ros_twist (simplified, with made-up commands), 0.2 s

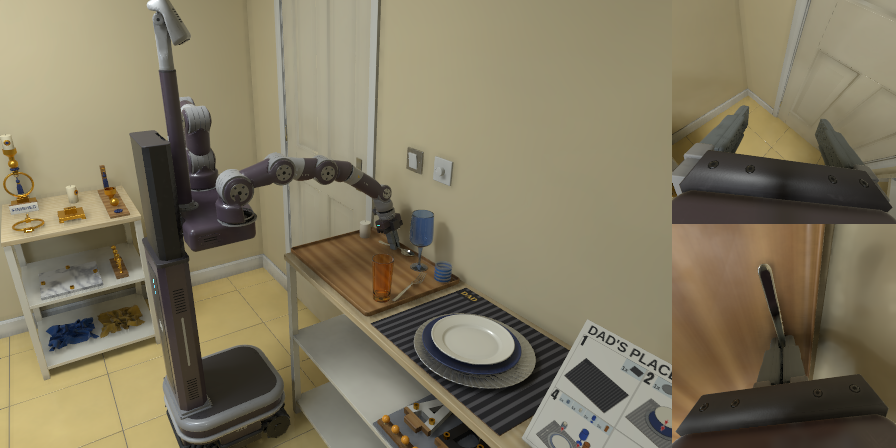R 659 -283 824, 20 -20 -96, 98 10 18, 7. L 220 527 945, 73 45 -51, 55 -84 3, 94. Base. Camera -441 -1636 1674, 48 78 -40, 85 -52 0

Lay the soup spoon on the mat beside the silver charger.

right_twist: {linear: {x: -0.006, y: 0.002, z: 0.109}, angular: {x: 0.00, y: 0.01, z: 0.04}}
right_gripper: {position: 0.000}
left_twist: {linear: {x: 0.000, y: 0.000, z: 0.000}, angular: {x: 0.00, y: 0.00, z: 0.00}}
left_gripper: {position: 0.094}
cmd_vel: {linear: {x: 0.000, y: 0.000}, angular: {z: 0.00}}
